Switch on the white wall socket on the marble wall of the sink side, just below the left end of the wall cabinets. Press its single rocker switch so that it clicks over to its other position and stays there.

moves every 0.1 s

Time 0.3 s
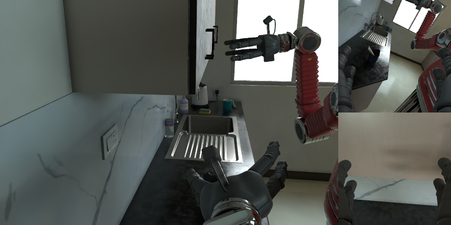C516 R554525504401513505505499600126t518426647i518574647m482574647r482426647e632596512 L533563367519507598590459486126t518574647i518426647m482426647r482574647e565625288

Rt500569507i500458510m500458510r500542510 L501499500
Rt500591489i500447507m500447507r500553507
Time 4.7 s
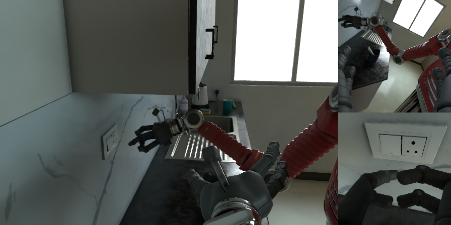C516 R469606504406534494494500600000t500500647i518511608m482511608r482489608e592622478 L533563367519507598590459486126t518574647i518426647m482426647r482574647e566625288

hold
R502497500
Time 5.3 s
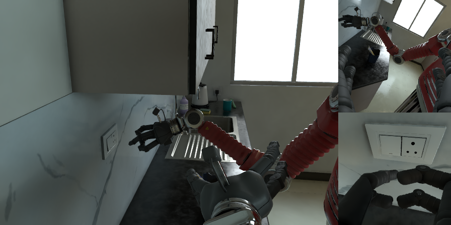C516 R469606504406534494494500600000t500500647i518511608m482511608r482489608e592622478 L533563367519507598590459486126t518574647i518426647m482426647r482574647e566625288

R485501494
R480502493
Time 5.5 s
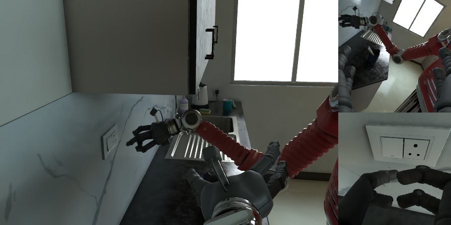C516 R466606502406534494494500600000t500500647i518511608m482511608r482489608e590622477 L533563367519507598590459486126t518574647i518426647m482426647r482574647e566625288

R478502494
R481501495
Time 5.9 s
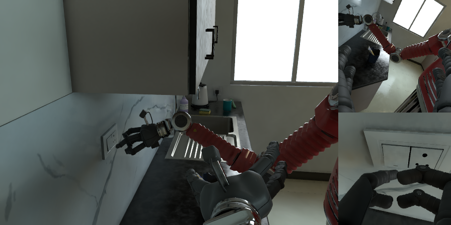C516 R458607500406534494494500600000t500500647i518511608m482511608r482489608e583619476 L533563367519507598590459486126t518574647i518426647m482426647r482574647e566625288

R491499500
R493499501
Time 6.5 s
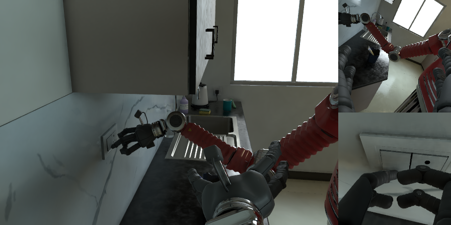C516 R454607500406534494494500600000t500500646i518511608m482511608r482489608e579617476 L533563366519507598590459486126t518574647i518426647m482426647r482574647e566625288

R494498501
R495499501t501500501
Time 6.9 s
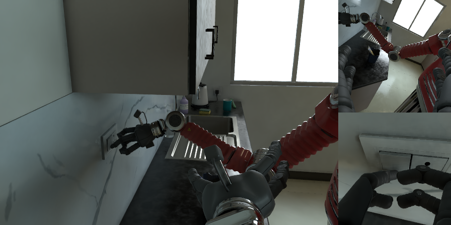C516 R454607500406534494494500600000t500500646i518511608m482511608r482489608e579617476 L533563366519507598590459486126t518574647i518426647m482426647r482574647e566625288

hold
R507498500
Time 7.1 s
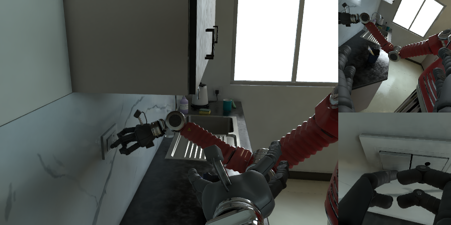C516 R454607500406534494494500600000t499500646i518511608m482511608r482489608e579617476 L533563366519507598590459486126t518574647i518426647m482426647r482574647e566625288

R521495499e517510500
R537489499e527513502
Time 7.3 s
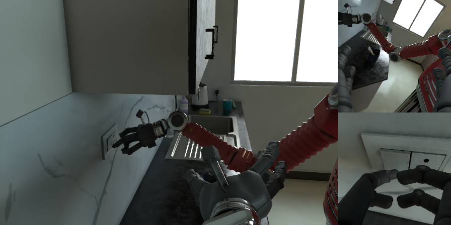C516 R457607500406534494494500600000t501500647i518511608m482511608r482489608e582619476 L532563367519507598590459486126t518574647i518426647m482426647r482574647e566625288

R548481500e532512506
R547477502e530509509
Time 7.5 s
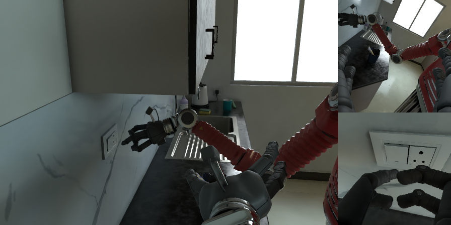C516 R467603500406534494494500600000t501500647i518511608m482511608r482489608e589622477 L533563366519507598590459486126t518574647i518426647m482426647r482574647e566625288

R540478503e524505510
R527482503e517501508
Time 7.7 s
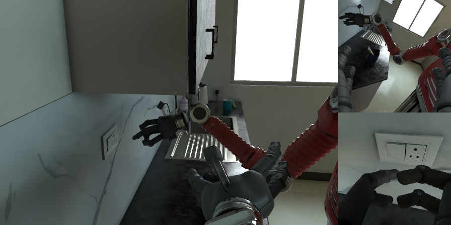C516 R476598501406534494494500600000t501500647i518511608m482511608r482489608e595623479 L533563367519507598590459486126t518574647i518426647m482426647r482574647e565625288

R519487502e511500506
R510492501
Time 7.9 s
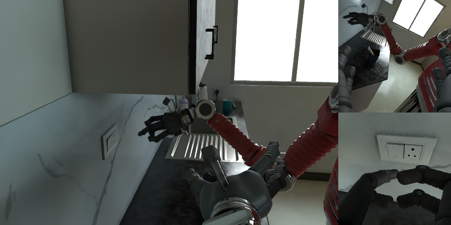C516 R480596502406534494494500600000t501500647i518511608m482511608r482489608e597623480 L533563367519507598590459486126t518574647i518426647m482426647r482574647e566625288

hold
R500498500
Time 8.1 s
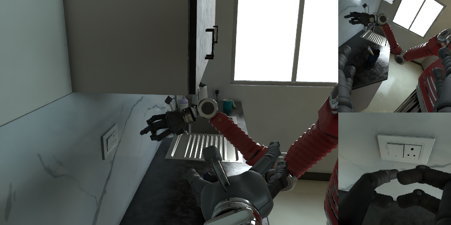C516 R481595502406534494494500600000t501500647i518511608m482511608r482489608e597623481 L533563367519507598590459486126t518574647i518426647m482426647r482574647e565625288

hold
R501499500
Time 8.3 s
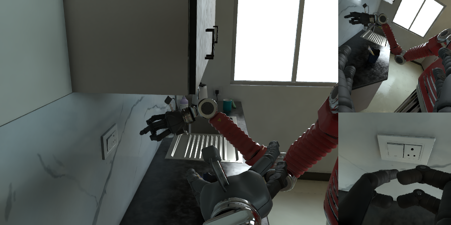C516 R480595502406534494494500600000t501500647i518511608m482511608r482489608e597623481 L533563367519507598590459486126t518574647i518426647m482426647r482574647e565625288

hold
hold
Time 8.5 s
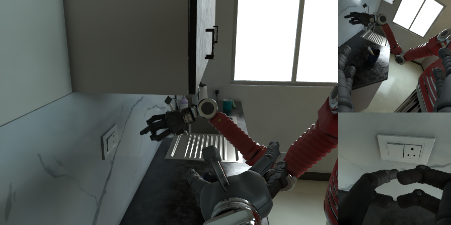C516 R480595502406534494494500600000t501500647i518511608m482511608r482489608e597623481 L533563367519507598590459486126t518574647i518426647m482426647r482574647e565625288

R501499500
hold
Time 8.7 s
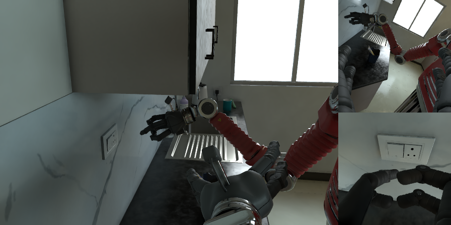C516 R481595502406534494494500600000t501500647i518511608m482511608r482489608e598623481 L533563367519507598590459486126t518574647i518426647m482426647r482574647e565625288

hold
hold
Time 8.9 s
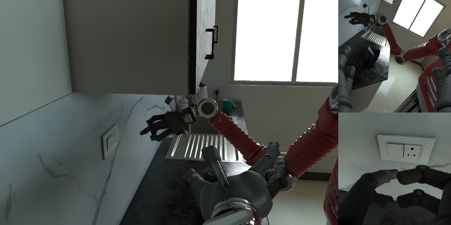C516 R481595502406534494494500600000t501500647i518511608m482511608r482489608e598623481 L533563367519507598590459486126t518574647i518426647m482426647r482574647e565625288

Rt500496501i500501504m500501504r500499504
Rt505478506i500509521m500509521r500491521
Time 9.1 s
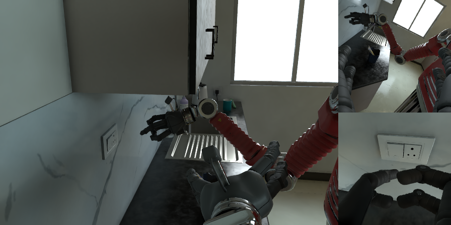C516 R481595502406534494494500600000t501499647i518512609m482511609r482489609e598623481 L533563367519507598590459486126t518574647i518426647m482426647r482574647e565625288

Rt510454506i500533537m500533537r500467537
Rt515439500i500550534m500550534r500450534
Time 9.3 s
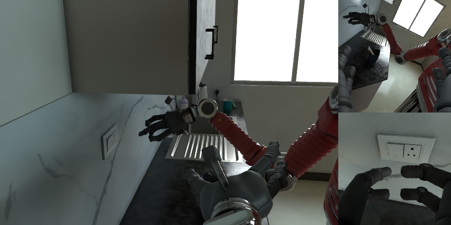C516 R481595502406534494494500600027t505479653i518521630m482521630r482479630e598623481 L533563367519507598590459486126t518574647i518426647m482426647r482574647e565625288

Rt512449494i500552517m500553517r500447517
Rt507469493
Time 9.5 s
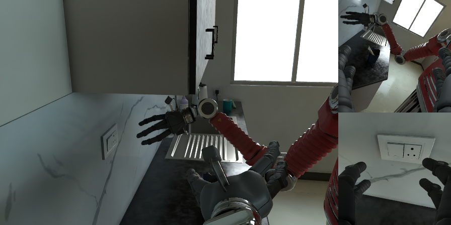C516 R481595502406534494494500600103t515439651i518558649m482558649r482442649e598623481 L533563367519507598590459486126t518574647i518426647m482426647r482574647e565625288

Rt504487495i500516498m500516498r500484498
hold
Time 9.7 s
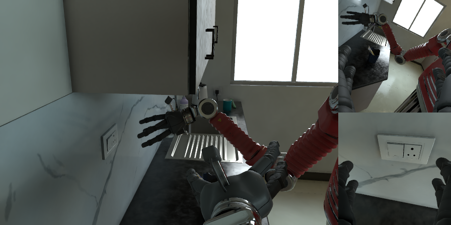C516 R481595502406534494494500600126t517428647i518572647m482572647r482428647e598623481 L533563367519507598590459486126t518574647i518426647m482426647r482574647e565625288

hold
hold
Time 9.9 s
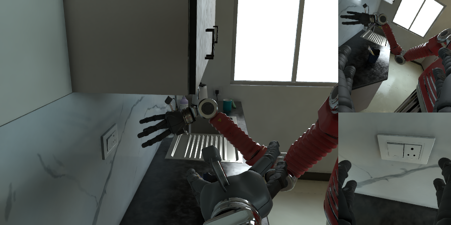C516 R481595502406534494494500600126t518427646i518574647m482574647r482427647e598623481 L533563367519507598590459486126t518574647i518426647m482426647r482574647e565625288

hold
hold
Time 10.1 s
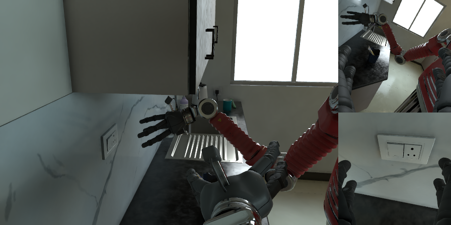C516 R481595502406534494494500600126t518426646i518574647m482574647r482426647e598623481 L533563367519507598590459486126t518574647i518426647m482426647r482574647e565625288

hold
hold
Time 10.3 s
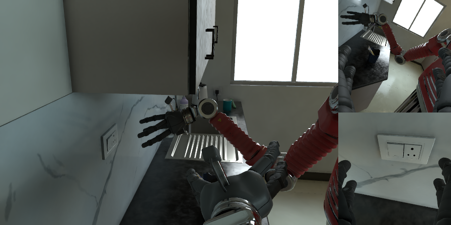C516 R481595502406534494494500600126t518426646i518574647m482574647r482426647e598623481 L533563367519507598590459486126t518574647i518426647m482426647r482574647e565625288

hold
hold
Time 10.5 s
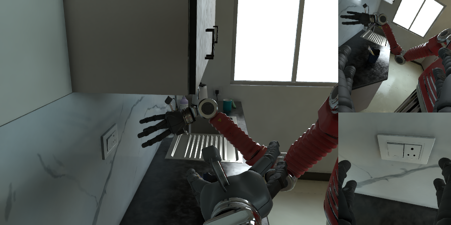C516 R481595502406534494494500600126t518426646i518574647m482574647r482426647e598623481 L533563367519507598590459486126t518574647i518426647m482426647r482574647e565625288

hold
hold
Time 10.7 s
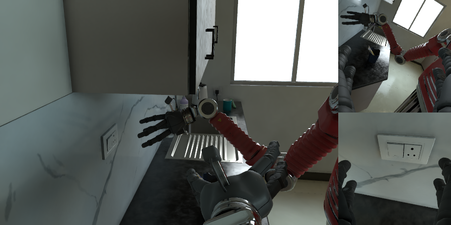C516 R481595502406534494494500600126t518426646i518574647m482574647r482426647e598623481 L533563367519507598590459486126t518574647i518426647m482426647r482574647e565625288

hold
hold
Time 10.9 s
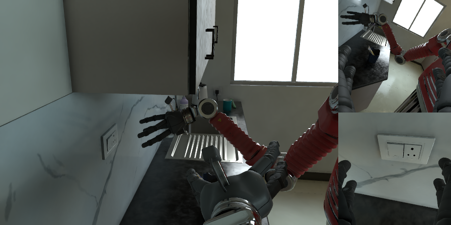C516 R481595502406534494494500600126t518426646i518574647m482574647r482426647e598623481 L533563367519507598590459486126t518574647i518426647m482426647r482574647e565625288

done
